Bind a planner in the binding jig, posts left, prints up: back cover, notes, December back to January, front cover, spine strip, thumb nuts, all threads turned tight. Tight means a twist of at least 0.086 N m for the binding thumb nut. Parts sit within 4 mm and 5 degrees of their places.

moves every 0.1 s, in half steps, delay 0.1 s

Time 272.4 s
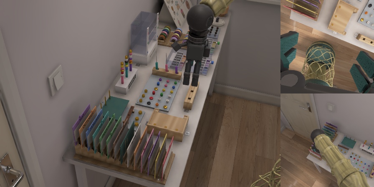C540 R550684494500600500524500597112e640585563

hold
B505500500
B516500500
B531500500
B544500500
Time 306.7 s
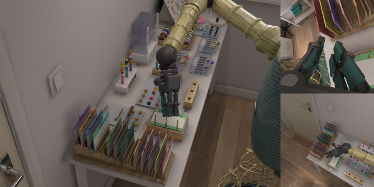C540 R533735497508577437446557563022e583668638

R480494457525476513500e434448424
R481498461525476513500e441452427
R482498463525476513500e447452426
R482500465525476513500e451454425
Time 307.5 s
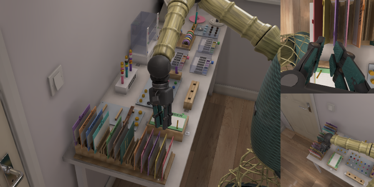C540 R525734481508596474418521553022e561648605

R484498467525476513500
R482500467525478511500e472468418
R483500471521480510500e476476429
R487500478518482508500e483478440
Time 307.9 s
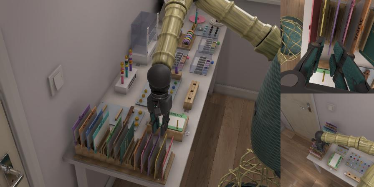C540 R521734474504600493409506540022e555641588

R492498483514488507500e490480455
R495498489507492505500
R497500495505496503500
hold
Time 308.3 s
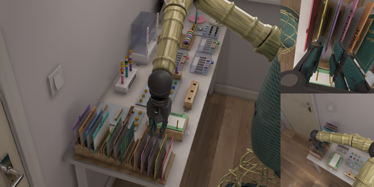C540 R519734472500600500406500534022e553638581

hold
hold
R500512500498500500494
R500528500
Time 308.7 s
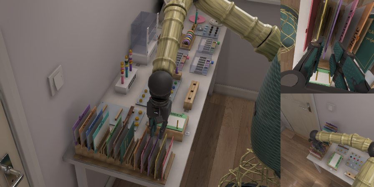C540 R519735472500600500406500534020e553638581

R500538500
R500538498e487522499
R500530500
R500520500
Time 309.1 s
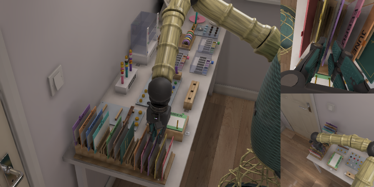C540 R519743472500600500406500534016e551642580

hold
hold
R500498500500498500484
hold
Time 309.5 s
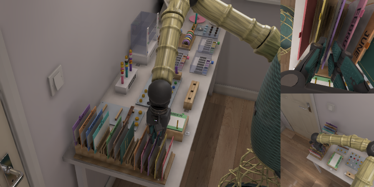C540 R519744472500600500406500533014e550643580

hold
hold
hold
hold
R500486500
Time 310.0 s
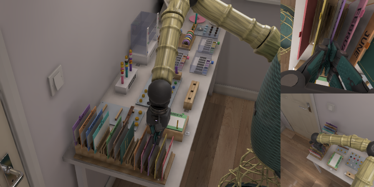C540 R519744472500600500406500533002e550643580

R500468500
R502438500e517474511
R502416500e523466513
R500402500498502500500e527460512
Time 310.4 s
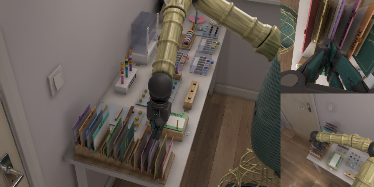C540 R519732472500600500406500533002e554637582

R502402502e528460514
R506418507495506497500e526472523
R509440514490510494500e524488536
R511468522484514491500e522510554
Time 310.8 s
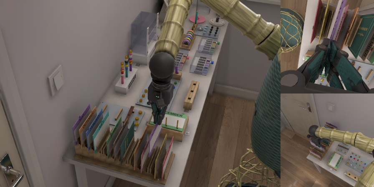C540 R521714473501600496407503537002e560631587

R515488530479520490500e521526569
R518502533477524487500
R519506533475524487500
R519510533475524487500
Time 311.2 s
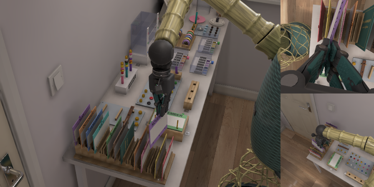C540 R524713480507597478415517550002e565637603

R520508535475524487500
R518508535475524487500e537550582
R519508533473524488500e538554580
R518510533473524488500e543552576
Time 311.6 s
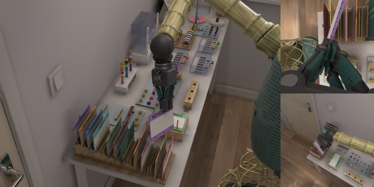C540 R528715487510590458428535559002e573647620

R520510535475524487500e547552574
R520512535475524487500e550554571
R518514533475524487500e552556568
R518516533475524487500e555558566
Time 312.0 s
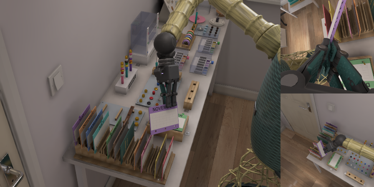C540 R533718495508580440443553563002e584659635

R518518535475524487500
R518520535475524487500
R518520533475524487500
R518524533475524487500
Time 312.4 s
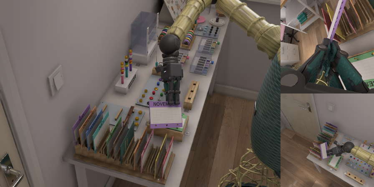C540 R536722502503566425460570560002e597670648

R518526535475524489500
R518526535475524489500
R518526535475524487500e575566543
R518528533475524487500
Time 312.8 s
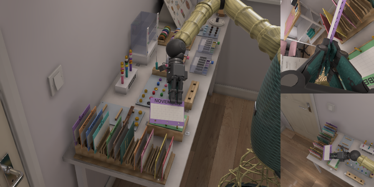C540 R540728510493551414477583551002e613683657

R516530535475524487500
R518530535475524487500
R518530535475524489500
R518530533475524489500
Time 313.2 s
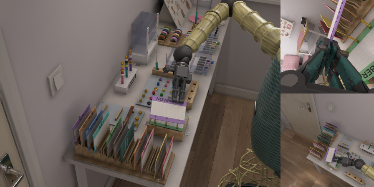C540 R544734518481535408493593537002e629696664

R515528531475524489500
R514524528479520490500
R511518522484514493500
R505512513490510494500
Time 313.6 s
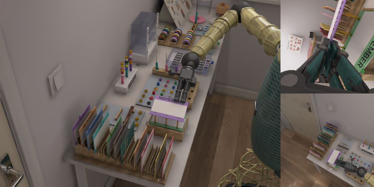C540 R547739524469523408505597522002e643705666

R504508507493506497500
hold
hold
R500500498
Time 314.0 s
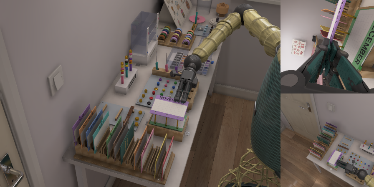C540 R548740525467520408506598519002e646707666

hold
hold
R500506498
R500512498502500498500
R498516498
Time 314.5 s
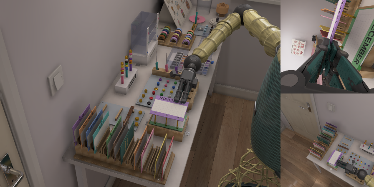C540 R547742525467521408507598519002e646708666

R498518498
R500522498
R500524500
R502530500
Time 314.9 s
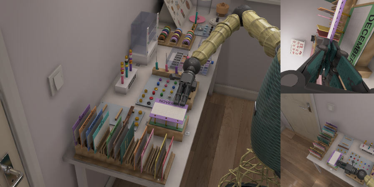C540 R547746525467521408507598520002e645710666

R500534498
R500534498
R500530498
R500522498
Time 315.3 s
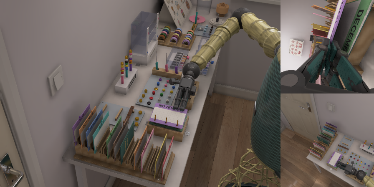C540 R547754525467521408507598520002e645714665

R500514498
hold
hold
hold
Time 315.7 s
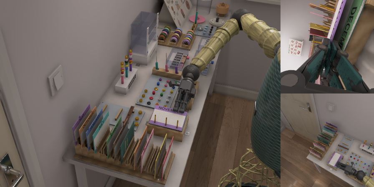C540 R547755525467521408507598520002e644714665

R500500498500500500510
R500500498500500500504
R503500503e508508498
R505500511
R509500523
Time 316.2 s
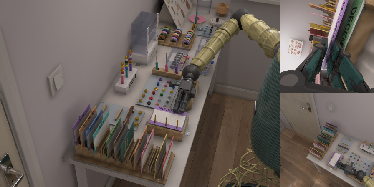C540 R548756526467521408507598520010e646715665

R512500534
R514490534502496502500
R510472525510490506500
R500454510516484509500e497466505
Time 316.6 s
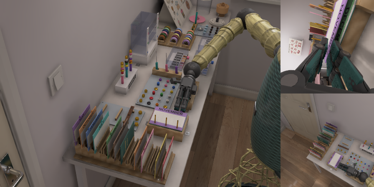C540 R550754532469522408506598521010e653711666

R492442500523480509500e476466501
R475440489525476511512
R453448480525474511500
R432458468525476511500
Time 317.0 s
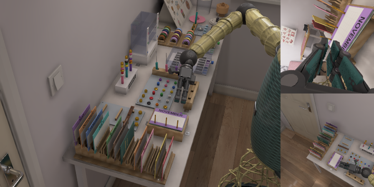C540 R547742532481535408494593537010e642704666

R416464463523476511500
R409466461523476513500e364470460
R407468461525478513500
R407468461525478513500
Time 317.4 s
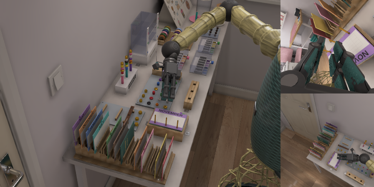C540 R529734525494550414478584550022e614697658

R411470460525478511500e381462442
R414472462523478511500
R417474465523478513500
R421476468525476513500
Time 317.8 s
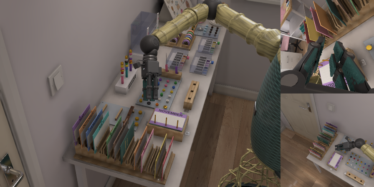C540 R509728517503565424462571559022e589688645

R425480467525476513500e410460428
R428484469525478513500e418462426
R430488472525478513500e426462426
R435490473525476513500
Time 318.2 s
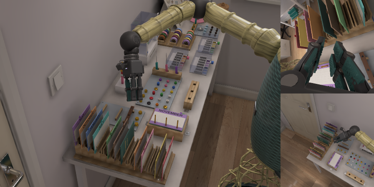C540 R493724510509578439445555563022e571679629

R439494475525476513500
R441496476526476515500
R444498480526476515500
R444498480526476515500e453472424
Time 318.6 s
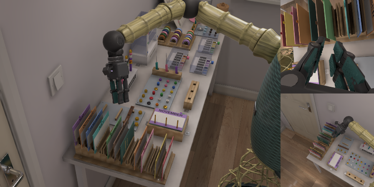C540 R480722505511589456429538560022e558671612

R446500479527476512500
R446500479527476512500
R446500479526476515500
R447500481526476515500
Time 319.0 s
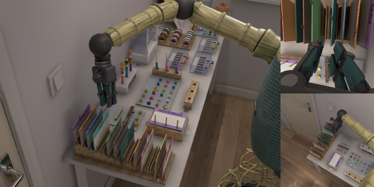C540 R468722501509597476417520551022e549665595

R449500481525476513500e471482424
R453502482523478511500
R462502486519482510500
R472500492512488510500
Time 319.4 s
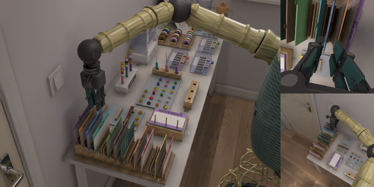C540 R457722497503600494408505539022e544661580

R483500496508492507500
R491500496505496503500
hold
hold
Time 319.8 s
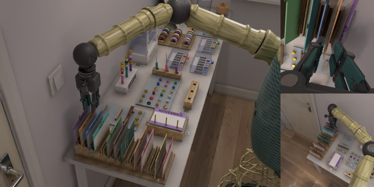C540 R454722496500600500406500534022e543660576

hold
hold
hold
R500514500500500500494
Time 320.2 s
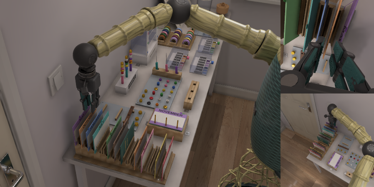C540 R454722496500600500406500534022e543660576

R500530500e497518503
R500540500500498500500e495524503
R500538500e494520501
R500526500e496512501
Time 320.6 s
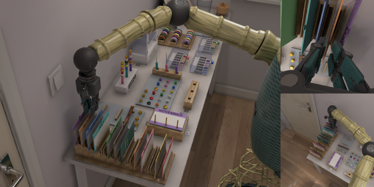C540 R453728496500600500406500533016e542664577

R502516500e498506502
R500508500e498504500
R500504500e498504498
hold
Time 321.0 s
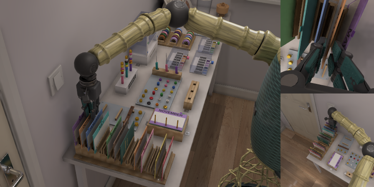C540 R453731496500600500406500533016e542665577

R502498500502500500484
hold
R500500500500500500500
hold
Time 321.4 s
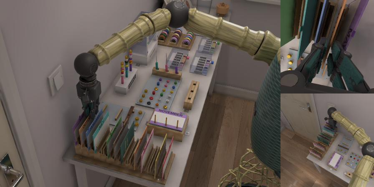C540 R454731496500600501406500533002e542664577

hold
hold
R500486498
R500466498
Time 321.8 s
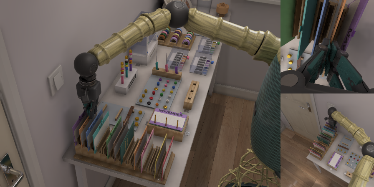C540 R454730496500600501406500533002e542664577

R500436500e505472497
R502412500e509464496
R502396500e510454490
R503396497e512454487
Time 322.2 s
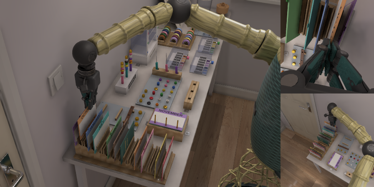C540 R454713496500600500406500533002e544656576

R508408500498504498500e514460497
R519432504493508495500
R533462511486514493500
R546490514479518490500
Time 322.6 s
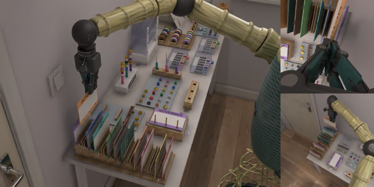C540 R458698496502600495408504539002e547650579

R555510519475522489500e522526583
R562522519475524487500e526538591
R564528521474524485500
R564526519472524486500
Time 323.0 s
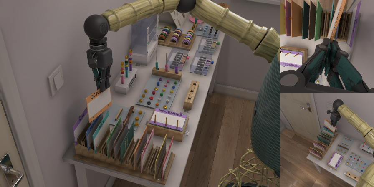C540 R470702500508597477416519552002e553656597

R565526518472526486500
R566528520472526486500e545548591
R566528520472526486500e546554588
R564528519472524486500e551552585
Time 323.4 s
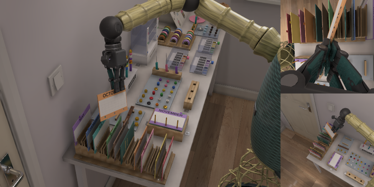C540 R484707505510589456430538561002e562665616

R564528519473524488500e555550580
R564530519472526486500e560552579
R564530519472526486500e564552576
R564530519472524486500e570554575
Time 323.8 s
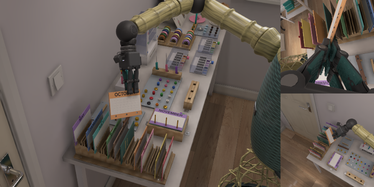C540 R498714509508578438446556563002e575675632

R564532519473524488500e573552570
R564532521475524487500e573554564
R564532521475524487500
R564534519473524488500
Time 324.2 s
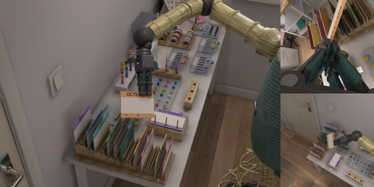C540 R511720513501564423463572559002e591685646

R562534519473526488500
R562536521472526486500
R564536521473524488500e591552543
R562534519475524487500e590552537
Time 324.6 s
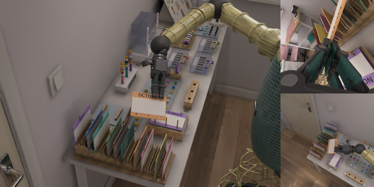C540 R525728517491548413481585549002e611695657

R562534519475524487500
R562536519473524488500
R560536520475524487500
R558532520477522489500
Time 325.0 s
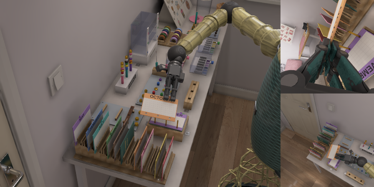C540 R538735522478532408497594533002e631705663

R549526516479520490500
R539522512484516491500
R524516509489510494500
R515510503493504497500
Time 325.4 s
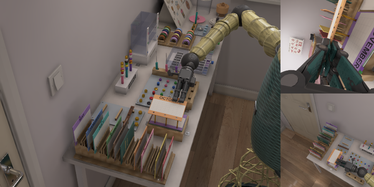C540 R546740525468522408506598521002e645710666

R506504501
hold
R500500498500500500500
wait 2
R500506500
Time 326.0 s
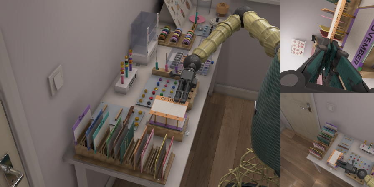C540 R547741525467521408507598520002e647711666

R500512500
R500514500
R500516500
R500520500
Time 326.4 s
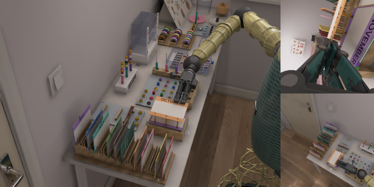C540 R547743525468521408507598520002e647712665

R500524498
R500528498
R502532500e503524497
R502532500
